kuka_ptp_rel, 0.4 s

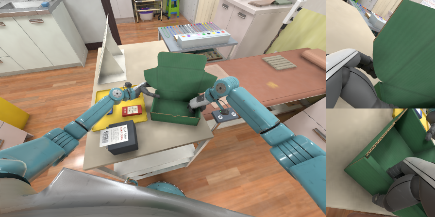R joints 56 19 -53 77 59 -75 -52, 540 -92 25, 17 -23 -96, 2 97 -23, 8, tips 14 44 123, 21 66 124, 4 67 124. L joints 32 29 -29 76 93 -30 26, 598 140 72, 13 -95 -27, -97 -18 18, 72, tips 15 -5 125, 21 -92 126, 4 -91 125. Torso joints 288. Base. Head 12 54. Camera 146 15 553, 57 12 -81, 21 -98 0

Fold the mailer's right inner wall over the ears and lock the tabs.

R: PTP_REL {A1 -0.93, A2 2.63, A3 3.46, A4 6.57, A5 0.30, A6 -0.23, A7 7.09}
R: GRIP(19.7)
R: SET_thumb({thumb_x -0.2, thumb_y -9.0, thumb_z 0.7})
R: SET_index({index_x 0.0, index_y 6.9, index_z 0.9})
R: SET_middle({middle_x 0.0, middle_y 6.7, middle_z -0.2})
L: PTP_REL {A1 4.00, A2 5.27, A3 -5.99, A4 5.61, A5 -11.56, A6 -1.46, A7 19.45}
L: GRIP(93.4)
L: SET_thumb({thumb_x 0.8, thumb_y 5.7, thumb_z -0.7})
